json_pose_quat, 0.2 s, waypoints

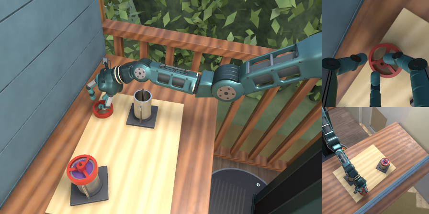R 758 83 77, 44 11 -89, -87 -21 -45, 33, tips 0 -25 152, 21 12 152, -22 12 152. Base. Camera 371 549 711, 19 -63 -75, -93 -36 6
{"arm": {"position": [0.758, 0.083, 0.077], "rotation": [0.184, -0.766, 0.599, -0.142], "gripper": 0.033, "thumb": [0.000, -0.025, 0.152], "index": [0.021, 0.012, 0.152], "middle": [-0.022, 0.012, 0.152]}, "base": [0.000, 0.000, 0.000]}

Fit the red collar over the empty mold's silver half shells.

{"arm": {"position": [0.759, 0.084, 0.063], "gripper": 0.034, "index": [0.022, 0.013, 0.152], "middle": [-0.022, 0.013, 0.152]}}
